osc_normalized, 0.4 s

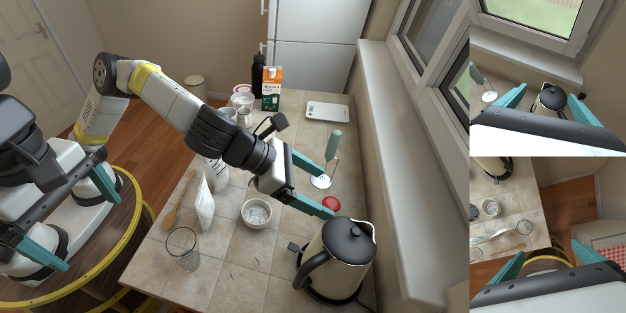R 497 -125 403, 0 0 -100, 0 -100 0, 110. L 864 99 341, 81 16 -57, 19 -98 0, 99. Camera 798 -225 733, -25 67 -70, 95 30 -5

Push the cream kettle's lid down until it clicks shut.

[0.000, 0.000, 0.000, 0.000, 0.000, 0.000, -1.00, -0.043, -0.009, 0.025, -0.006, 0.010, -0.001, -1.00]
